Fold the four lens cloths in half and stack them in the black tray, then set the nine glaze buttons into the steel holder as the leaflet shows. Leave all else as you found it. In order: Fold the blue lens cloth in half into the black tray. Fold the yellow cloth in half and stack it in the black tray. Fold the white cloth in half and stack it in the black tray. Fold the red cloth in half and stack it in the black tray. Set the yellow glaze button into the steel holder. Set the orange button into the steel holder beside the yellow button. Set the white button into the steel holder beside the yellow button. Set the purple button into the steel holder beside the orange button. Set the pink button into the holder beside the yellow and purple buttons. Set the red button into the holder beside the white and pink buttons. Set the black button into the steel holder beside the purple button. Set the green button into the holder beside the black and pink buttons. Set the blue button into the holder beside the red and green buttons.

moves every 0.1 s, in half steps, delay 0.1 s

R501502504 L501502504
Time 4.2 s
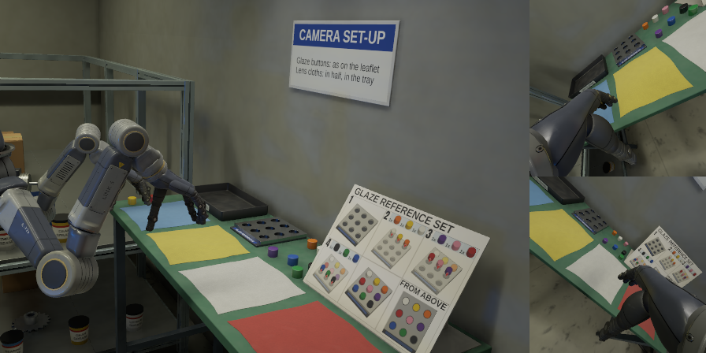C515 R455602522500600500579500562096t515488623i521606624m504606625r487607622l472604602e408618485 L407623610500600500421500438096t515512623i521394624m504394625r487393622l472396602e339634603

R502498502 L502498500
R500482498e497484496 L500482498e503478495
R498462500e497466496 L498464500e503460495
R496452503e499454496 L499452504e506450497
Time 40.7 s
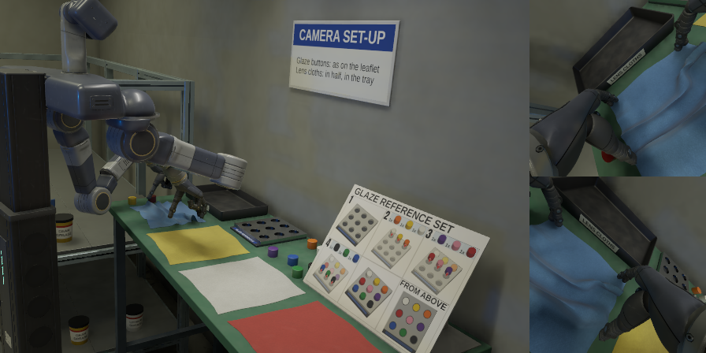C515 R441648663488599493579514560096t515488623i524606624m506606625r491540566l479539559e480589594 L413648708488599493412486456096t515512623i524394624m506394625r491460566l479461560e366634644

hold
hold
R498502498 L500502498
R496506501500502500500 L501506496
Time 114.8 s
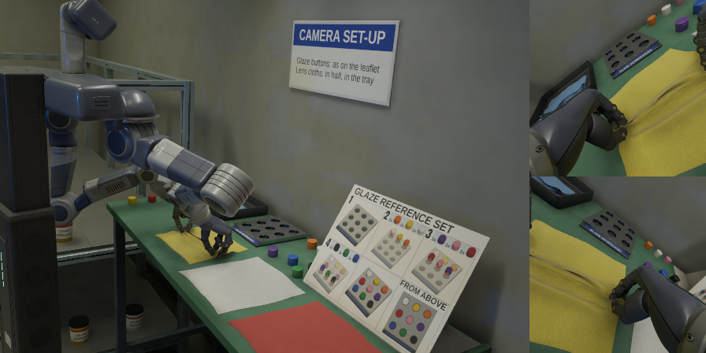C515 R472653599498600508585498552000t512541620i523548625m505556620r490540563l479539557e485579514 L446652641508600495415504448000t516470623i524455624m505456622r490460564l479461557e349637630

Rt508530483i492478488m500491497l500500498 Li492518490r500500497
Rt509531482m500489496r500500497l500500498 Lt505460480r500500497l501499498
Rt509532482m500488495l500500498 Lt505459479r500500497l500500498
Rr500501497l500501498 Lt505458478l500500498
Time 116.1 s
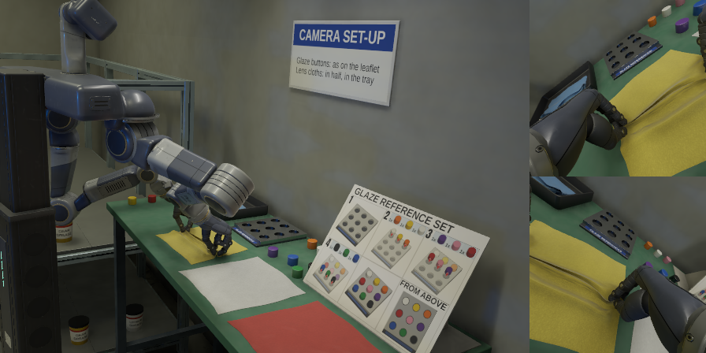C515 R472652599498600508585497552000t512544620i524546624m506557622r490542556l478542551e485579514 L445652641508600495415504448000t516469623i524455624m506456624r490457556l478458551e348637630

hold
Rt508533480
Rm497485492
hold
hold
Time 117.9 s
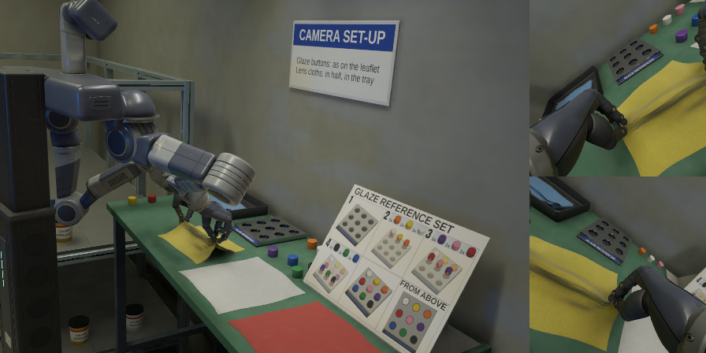C515 R472641599499600509585496552000t511544621i524546624m505557623r490543556l478542551e486571513 L445641641507600495415504448000t516469623i524455624m506456624r490457556l478458551e355637631

R498484500 L498482500
R498486500 L498486500
Re503490504
hold
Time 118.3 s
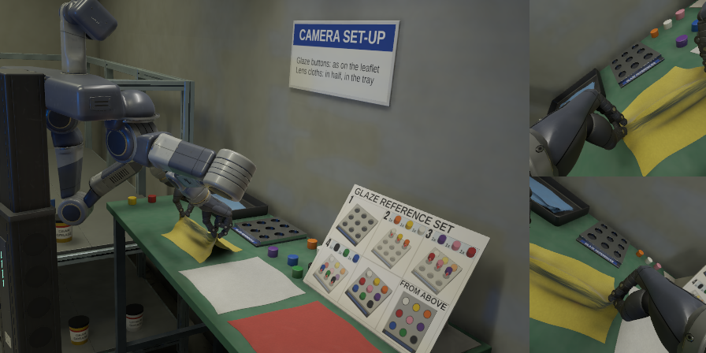C515 R472638599499600509585496552000t511544621i524546624m505557623r490543556l478542551e486569513 L445638641507600495415504448000t516469623i524455624m506456624r490457556l478458551e357637631

hold
hold
R502484502 L500486502
R505468505502500498500 L507470507502500498500
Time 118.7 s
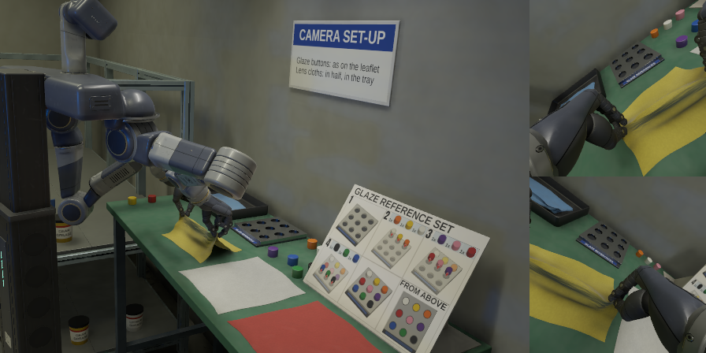C515 R472638599499600509585496552000t511544621i524546624m505557623r490543556l478542551e486568513 L445638641507600495415504448000t516469623i524455624m506456624r490457556l478458551e358636632

R510452508503500493500 L513452514503498493500
R517442513504502491500 L518442519505498493500
R522440518504502491500 L523440524505500493500
R523442526504500491500e509462517 L524444530506500491500
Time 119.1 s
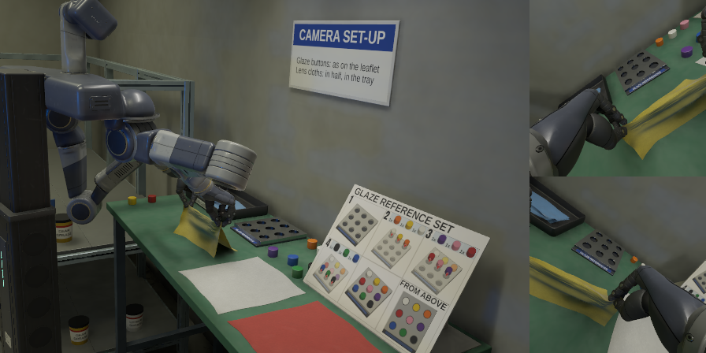C515 R476627601504599511585491551000t511544621i524546624m505557623r490543556l478542551e487562513 L449627644511599498415509447000t516469623i524455624m506456624r490457556l478458551e369635634

R522446541506500491500e519468535 L522446543506498489500
R520450553508502488500e528482552 L521450557506498489500
R516456566508502488500e532492576 L518456568506500489500
R511464573506502489500 L513462573508500488500
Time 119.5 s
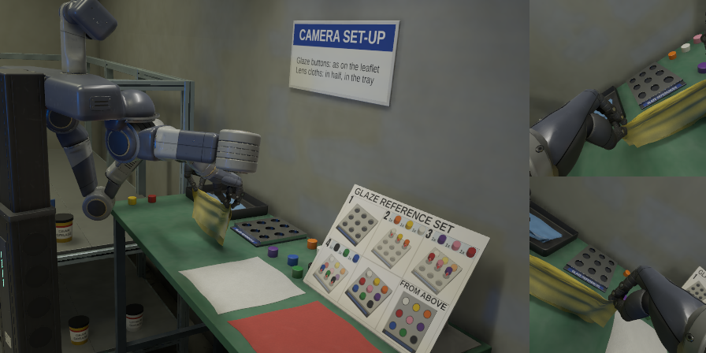C515 R481616611511598516585482550000t511545621i524546624m505557623r490543556l478542551e492557524 L455616655519598502417517447000t516469623i524455624m506456624r490457556l478458551e377632637

R505476572506500491500 L507474572506498489500
R498484569504500491500 L502484569504498491500
R492488569503500493500e516502591 L496488568505500493500
R489492571503500495500e510502590 L491492573505500495500
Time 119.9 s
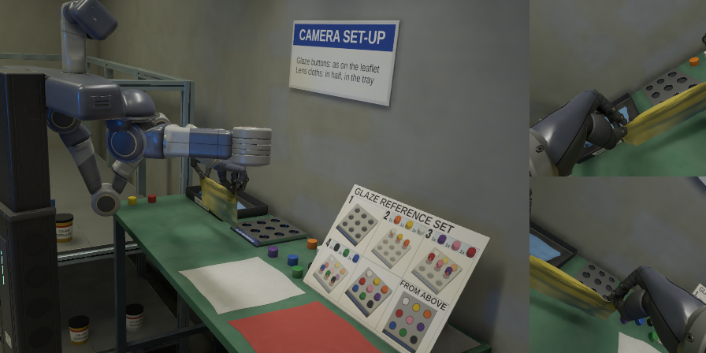C515 R483611627517597519583475549000t511545621i524546624m505557623r490543556l478542551e497558543 L457611670526596507419525448000t516469623i524455624m506456624r490457556l478458551e379630641

R485492574503500495500e507506592 L485494576503500495500e503496516
R481492577503502495500e499506596 L482492579503500495500
R478494579503500493500e493504595 L480492581503498493500
R475496578503500493500e488508590 L478496579503498495500e503496526
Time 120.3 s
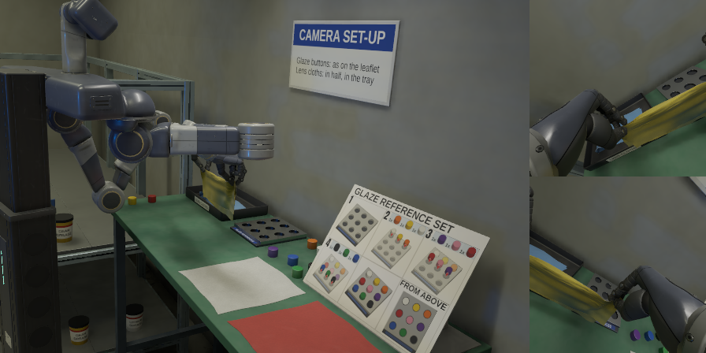C515 R480609644521596521583472548000t511545621i524546624m505557623r490543556l478542551e497559563 L455609687529595509419529448000t516469623i524455624m506456624r490457556l478458551e379630646

R478494579503500495500e484506582 L480496579503500495500
R482494579503500495500e479504577 L482494580503500493500e503486526
R483498574503500495500e478508569 L484498578503498495500
R487498574505500495500e477506561 L488496577503498495500
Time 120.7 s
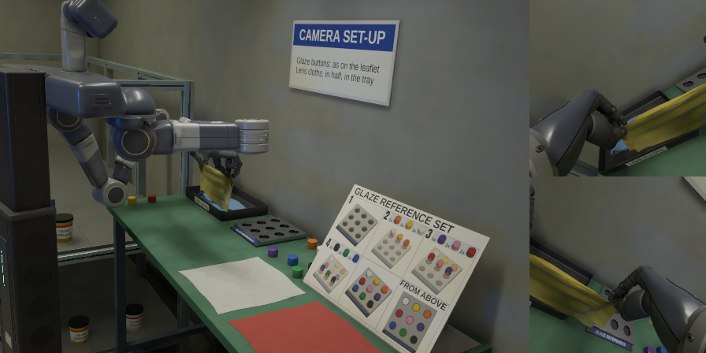C515 R476609661524594523582468548000t511545621i524546624m505557623r490543556l478542551e493560581 L451609705532594510421533448000t516469623i524455624m506456624r490457556l478458551e380627651

R495498572e477502553 L493496574503500495500
R502500569503500495500e474504549 L501500571503500495500
R512500567503500495500e477506543 L511500569503500495500
R520502565503500495500e480510536 L518502568503498495500
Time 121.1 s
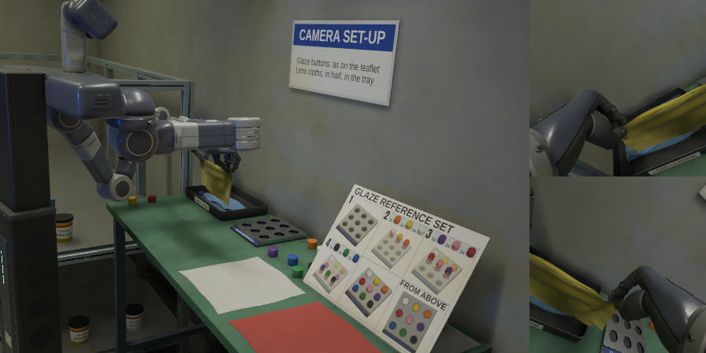C515 R476609678527593525581464547000t511545621i524546624m505557623r490543556l478542551e488561592 L451609722535593512422536449000t516469623i524455624m506456624r490457556l478458551e382624659

R528504564e481506532 L526502564
R529510558504500497500e481508530 L527508558504500497500
R526506544 L524504544504500497500
R519502529502500498500 L518504529
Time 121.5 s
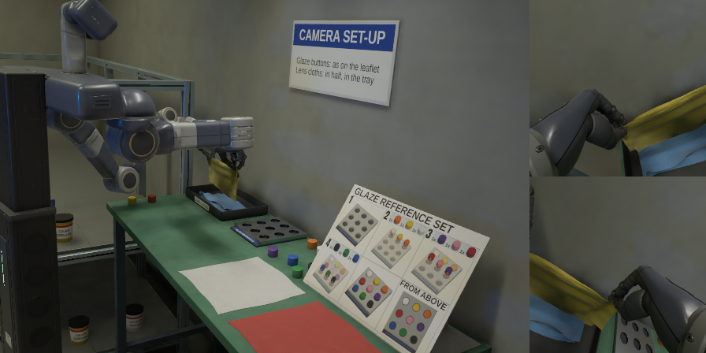C515 R481610692529592526580462546000t511545621i524546624m505557623r490543556l478542551e483562598 L457610736537592514423538449000t516469623i524455624m506456624r490457556l478458551e386618665

R510500512 L508500513
hold
hold
hold
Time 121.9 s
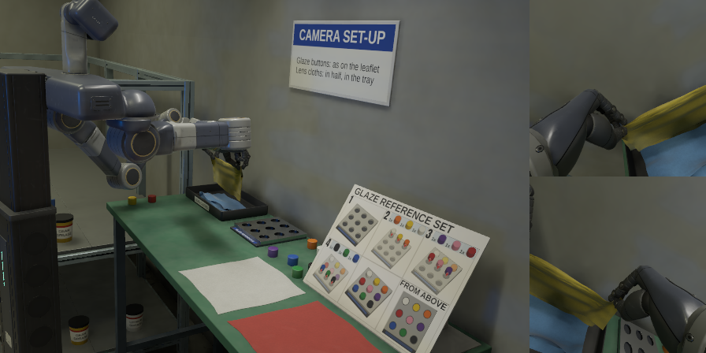C515 R483611695530592526580461546000t511545621i524546624m505557623r490543556l478542551e483563599 L458611739537592514423539449000t516469623i524455624m506456624r490457556l478458551e386618666

L500498498
hold
R501498496
L499496496
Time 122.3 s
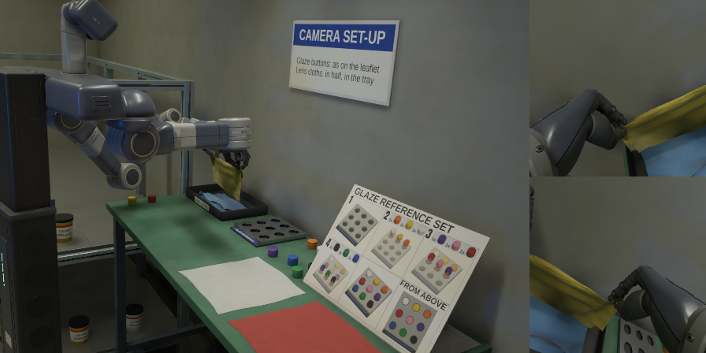C515 R483611695530592526580461546000t511545621i524546624m505557623r490543556l478542551e483563599 L459611739537592514423539449000t516469623i524455624m506456624r490457556l478458551e386618666

R501498496
hold
L500498498i492519489
hold
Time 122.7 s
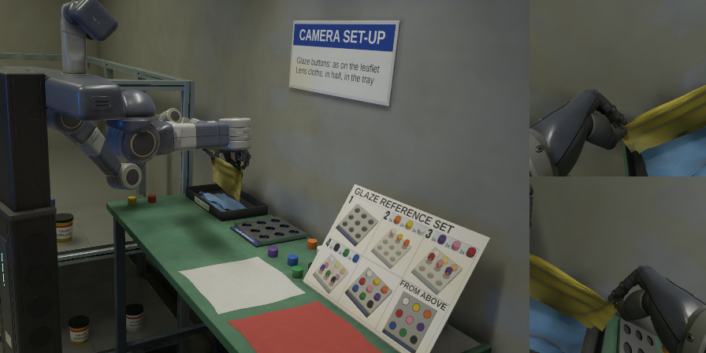C515 R484611694530592526580461546000t511545621i524546624m505557623r490543556l478542551e483563599 L459610739537592514423539449000t516469623i524455624m506456624r490457556l478458551e386618665

hold
Lt505458478
hold
hold
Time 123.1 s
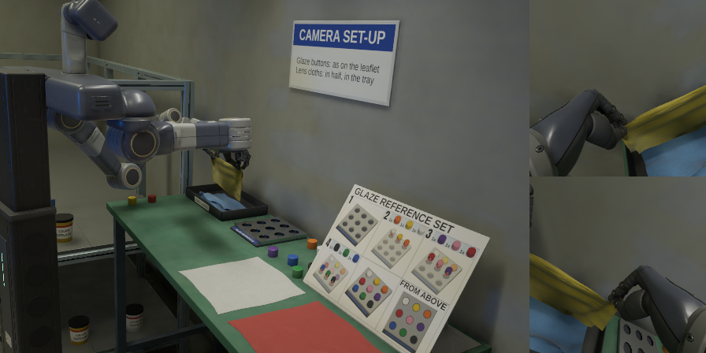C515 R484611694530592526580461546000t511545621i524546624m505557623r490543556l478542551e483563599 L459610739537592514423539449000t516469623i523454624m506456624r490457556l478458551e386617666

hold
hold
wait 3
R507498503 L507498505
R516498509 L516498511502500498500
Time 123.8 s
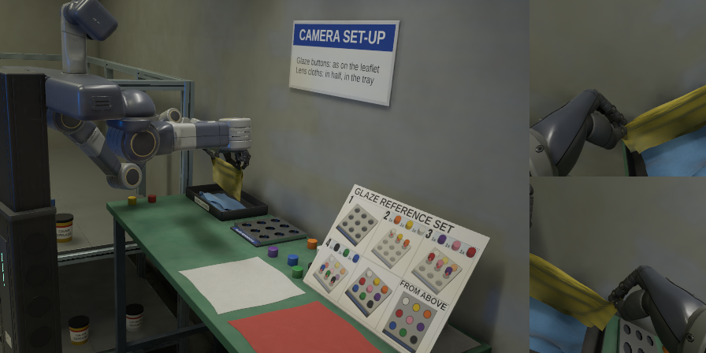C515 R484611695530592526580461546000t511545621i524546624m505557623r490543556l478542551e483563599 L459610739537592514423539449000t516469623i523454624m506456624r490457556l478458551e387617666

R527500515 L526500518
R535504522502500498500 L533504523
R539506525e493504507 L537504526
R539508525502500498500e490506512 L537508526502500498500
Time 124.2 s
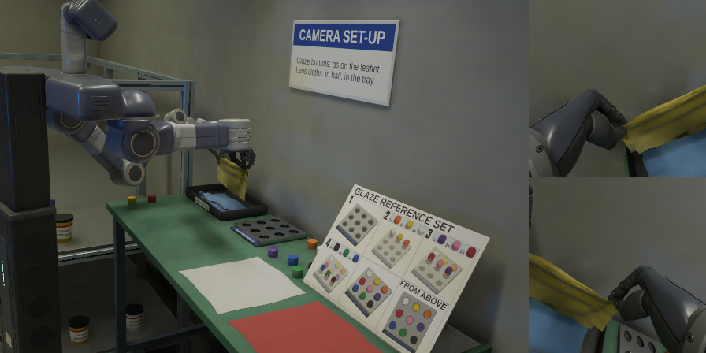C515 R490611699530592527580460546000t511545621i524546624m505557623r490543556l478542551e482564600 L465611744538591514423540449000t516469623i523454624m506456624r490457556l478458551e390613669

R539512525e490510510 L537514526
R536522522502500498500e488516512 L535520524504498497500
R530530519 L530528519504498497500
R523538512502500498500 L521536513
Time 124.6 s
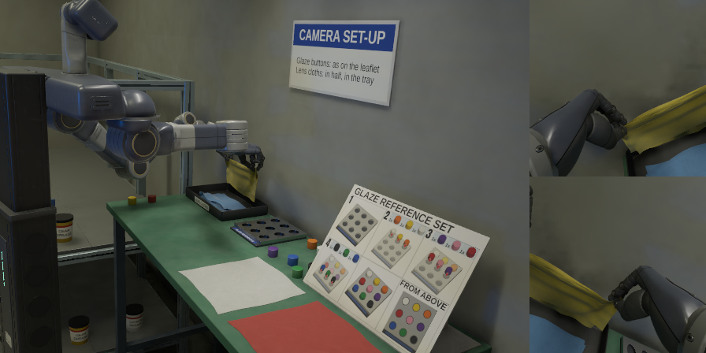C515 R499615705531591527579459545000t511545621i524546624m505557623r490543556l478542551e479567603 L474615750539591516424541450000t516469623i523454624m506456624r490457556l478458551e392609671

R502542500 L500540500
R483542487500500500500 L481542487500500500500
R472542479498500502500 L472540481498500502500
R469540477499500504500e498518500 L470538479497502505500
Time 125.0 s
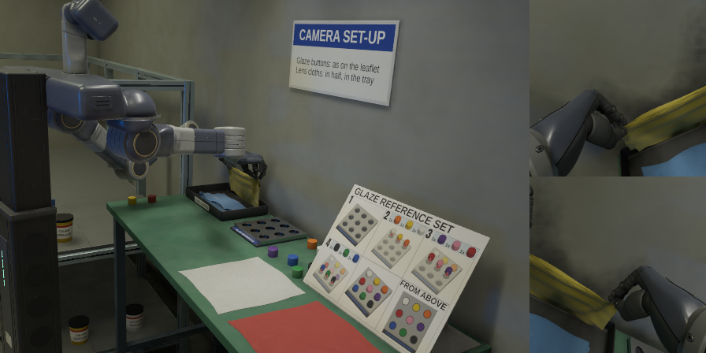C515 R498624705531591527579459545000t511545621i524546624m505557623r490543556l478542551e479572603 L473625750539591516424541449000t516469623i523454624m506456624r490457556l478458551e390613669

R470538479497500505500e498512498 L468536479497502505500
R470536479495500507500e499514496 L468536479497500507500
R467536477495500507500e499516496 L468538479496500509500
R469536477495500507500 L470534479496500509500
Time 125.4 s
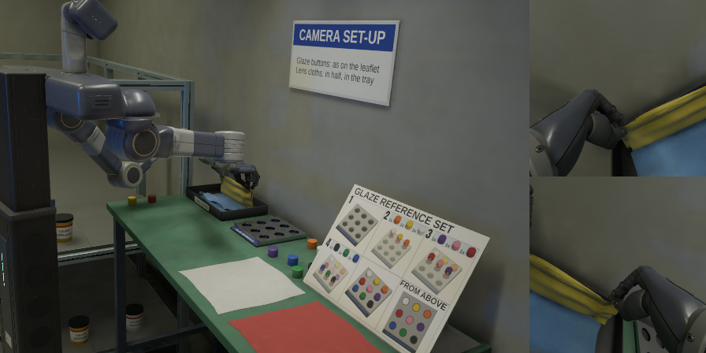C515 R491633701527593525581464546000t511545621i524546624m505557623r490543556l478542551e479575602 L466633745535593513422536449000t516469623i523454624m506456624r490457556l478458551e386618665

R467536477494500509500 L468534479494502509500
R467534477494500511500 L468534479494502509500
R467532477496498509500 L465532478496500509500
R467530477496498509500 L465528478496500509500
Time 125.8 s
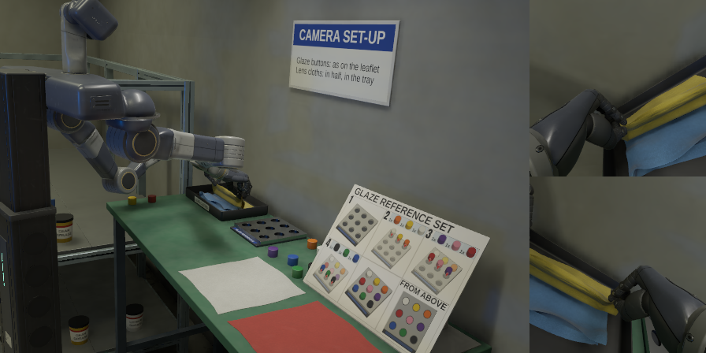C515 R484641696520596521583472548000t511545621i524546624m505557623r490543556l478542551e479579601 L459641741529595509420529448000t516469623i523454624m506456624r490457556l478458551e382622662

R467524475495500507500e498506500 L465524476496502509500
R467520477495500507500 L467520477495502507500
R472512483 L474514482497500505500
R481508487497500505500 L482508489497500505500
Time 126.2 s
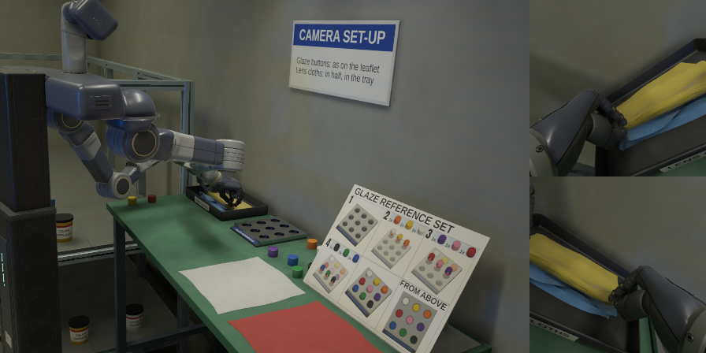C515 R477647692515597518584478549000t511545621i524546624m505557623r490543556l478542551e479580600 L452646736524597505418523447000t516469623i523454624m506456624r490457556l478458551e378625658

R492504491 L491504494
hold
hold
hold
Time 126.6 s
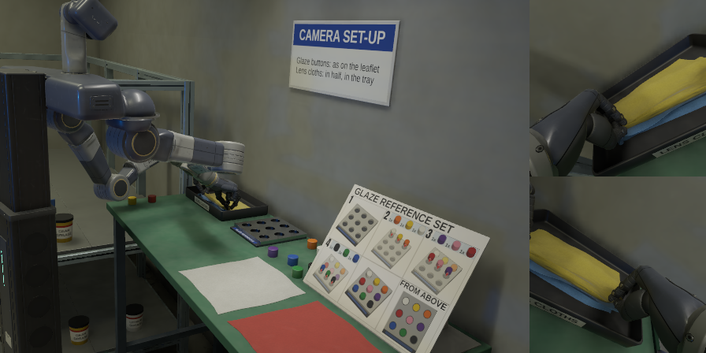C515 R475648691514598517584479550000t511545621i524546624m505557623r490543556l478542551e479581600 L450647735522597504418521447000t516469623i523454624m506456624r490457556l478458551e378626658

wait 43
Rt509531482i492481489 Lt504459479m497517487
Rt507522489i495489494m500490495r500499502l500499501 Lt503467486i496511494m499509492r499501502l500501501
Rt505501499i499506500m501500500r500498506l501498505 Lt500487497i500494500m500492499r500502507l501501503
Rt504485503i500517501m501507502r500497507l500499506 Lt499502501i502483501m500481501r500502506l501502507
Rt504481504i499517501m501508502r500499507l501498507 Lt498506501i501482500m501481501l500501505
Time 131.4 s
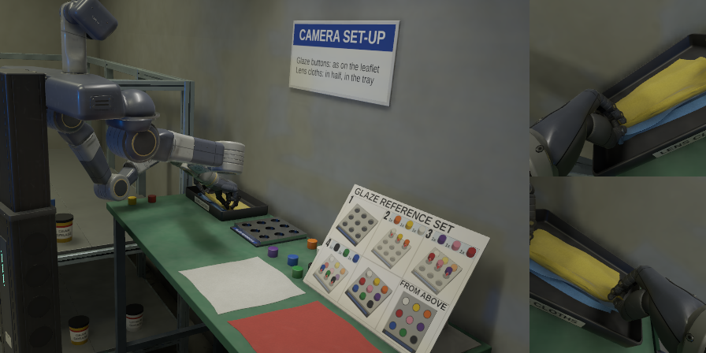C515 R475648691514598517584479550000t513542621i525553625m506560624r490540561l478540555e479581600 L450647735522597504418521447003t516464623i524447625m506446624r490459561l479460554e378626658

Rt503482504i499517500 Lt498510502i500484500m501485501r500500502
R498498498t500493502i499507500m500503501r500500502 L499498496t499505501i499494501m500495501r500500502l500500502
Rt500499500i499502500r500500502l500500501 Lr500500502
Rr500500501 Li500501500r500500502
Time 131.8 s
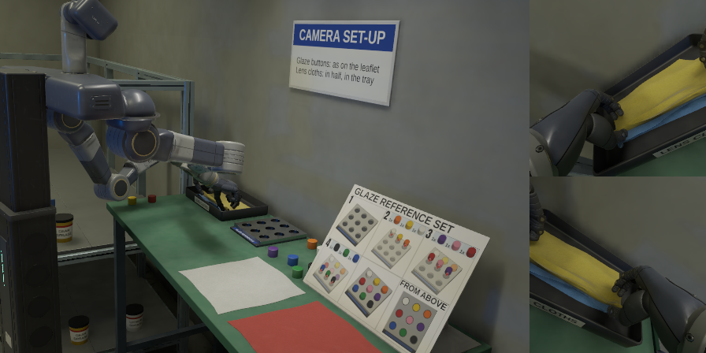C515 R475648691514598517584479550025t515527625i524567625m506567626r490540565l479539559e479581600 L450647735522597504418521447025t515473625i523433626m506433625r490460564l478460558e378626658

R497494496 L497494496r500500502l500500501
R497488496498498502500t500499500i500501500m500501500 L497488496498500502500t500501500i500499500m500499500
R497480496495498507500i500501500 L495482497497500505500i500499500
R495474495496500509500t499496500i500503500m500504500 L495474497497500507500t500503500i500497500m500497500
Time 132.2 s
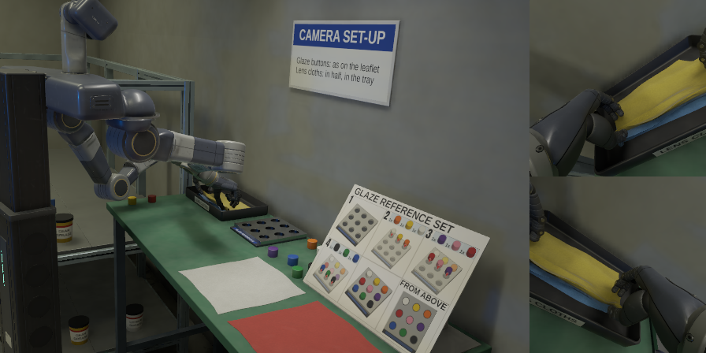C515 R475645690511598516584482551025t515527624i524567625m506567626r490540566l479539560e479580600 L450645735520598503417519447025t515473625i524433625m506433626r490460566l478460559e378625659

R495470497496500509500i500503500 L495470497497502507500
R500468498494498511500t500496500i500504500m500503500 L495468497495502507500t500503500i500497500m500497500
R502468498494498511500t500496500i500504500m500504500 L495468497495500507500t500503500i500497500m500497500
R502470498494500509500t500496500e504478501 L496468499497500507500t500503500m500497500
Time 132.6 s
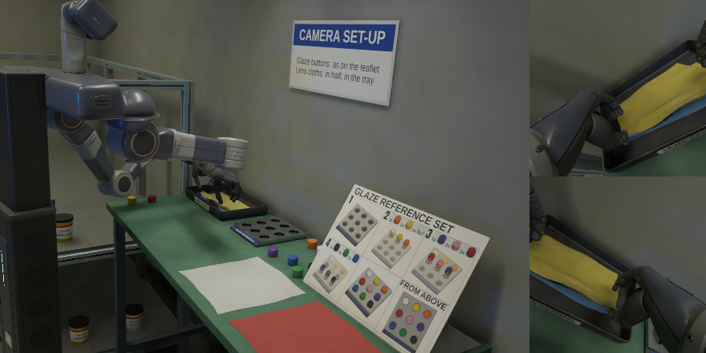C515 R474639690504599512585491552034t515522624i524572625m506572626r490540566l479539560e481577598 L448639735515599500416513447032t515476625i524429625m506429626r490460566l478460559e381622662

R502470500494500509500t500495500i500505500m500505500 L496470499497500507500t500504500i500496500m500496500
R502472502494500509500i500503500 L496472501497500505500
R502480500495498507500t500496500i500504500m500504500 L496480501497502505500t501503500
R500486500497498505500i500502500 L498486500i500499500m500499500
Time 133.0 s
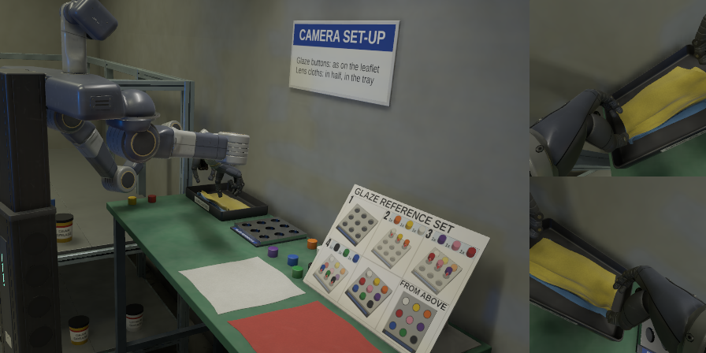C515 R474634690497600507585499552044t515517624i524576625m506577626r490540566l479539560e482573599 L448634735511599498415508447040t515480625i524426625m506426626r490460566l478460559e383619666

hold
L500496498
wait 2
R497500496t500496500i500504500m500503499
R496502499t500488500i500512500m500512499
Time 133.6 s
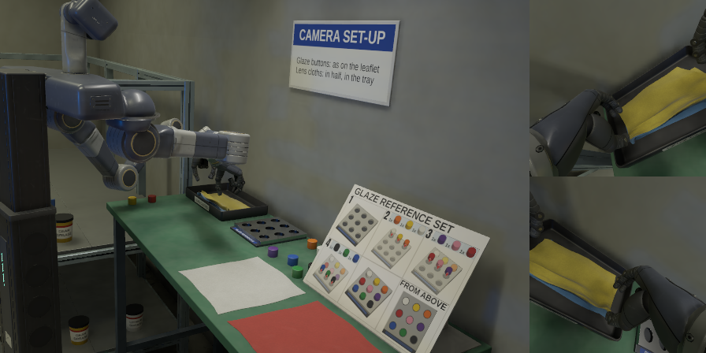C515 R474633690496600506585500553047t515516624i524578625m506578626r490540566l479539560e482573599 L448633735511599497415508448041t515481625i524425625m506425626r490460566l478460559e383619666

R494504499498500500500t500480500i500519500m500520500
R492504499496500501500t501476499i500521500m500524501
R490504500496500501500m500516500
R490506500496500501500i500508498
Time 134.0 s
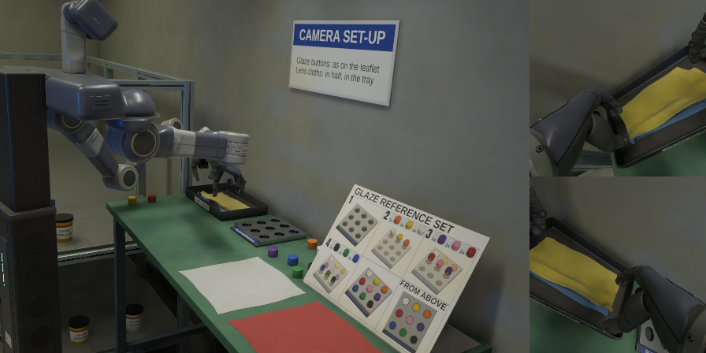C515 R473634691496600504585501553094t515492624i524601626m506602626r490540566l479539560e480573601 L448633735511599497415508448041t515481625i524425625m506425626r490460566l478460559e383619666

R488506502496500499500i500503499
R488506502496500499500m500501500
R488506500496500501500
R490506500496500501500
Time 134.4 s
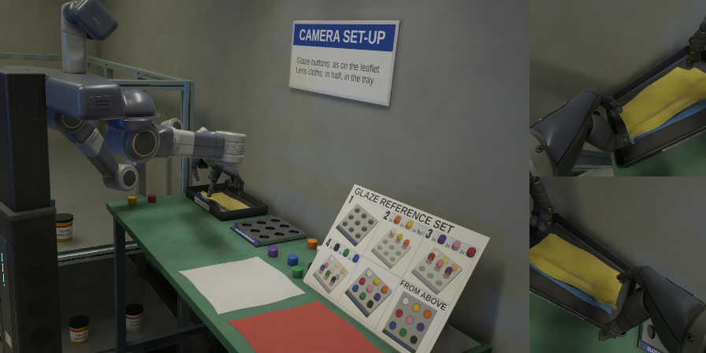C515 R471636691496600501585503552096t516487623i524605624m507606625r490540566l479539560e478574603 L448633735511599497415508448041t515481625i524425625m506425626r490460566l478460559e383619666

R490506500496500499500
R492504499496500499500
R494502499496500501500
R496502499
